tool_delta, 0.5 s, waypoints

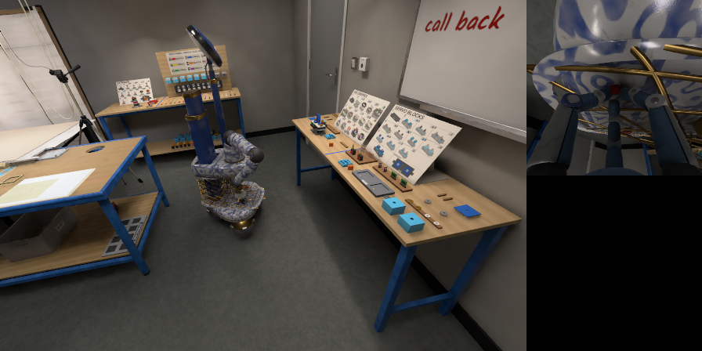R -257 1109 1410, 8 95 31, -74 -15 65, 10, tips 0 -13 146, 12 9 146, -10 6 144. Base. Camera 1392, -5 53 85, 100 9 0

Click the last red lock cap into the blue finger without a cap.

R500500500500500500490t500502499i498495498m499501500 B500500500
